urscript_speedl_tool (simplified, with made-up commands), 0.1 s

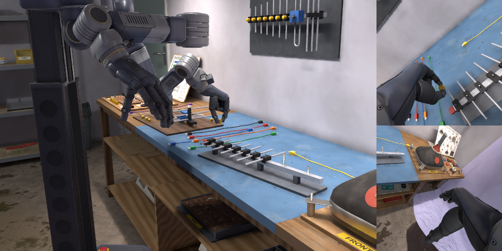R -102 188 822, 0 100 0, 91 0 -42, 96, tips 15 -12 123, 21 106 124, 4 106 125, -13 107 122, -28 104 102. L 104 319 1342, 3 100 3, -88 4 -48, 2, tips 17 -36 124, 16 -60 125, 7 -45 63, -10 -43 56, -22 -42 51. Base. Camera 452, -1 24 97, 100 4 0

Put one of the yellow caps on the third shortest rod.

right: speedl(in_tool([-0.002, 0.003, 0.002, 0.00, 0.00, 0.00]), a=5)
right: rq_move(0)
right: set_thumb([0.000, 0.000, 0.000])
right: set_index([0.000, 0.000, 0.000])
right: set_middle([0.000, 0.000, 0.000])
right: set_ring([0.000, 0.000, 0.000])
right: set_little([0.000, 0.000, 0.000])
left: speedl(in_tool([0.204, 0.059, 0.026, 0.00, 0.00, 0.29]), a=5)
left: rq_move(255)
left: set_thumb([0.000, 0.000, 0.000])
left: set_index([0.000, 0.000, 0.000])
left: set_middle([0.000, 0.000, 0.000])
left: set_ring([0.000, 0.000, 0.000])
left: set_little([0.000, 0.000, 0.000])
set_base([0.000, 0.000, 0.00])
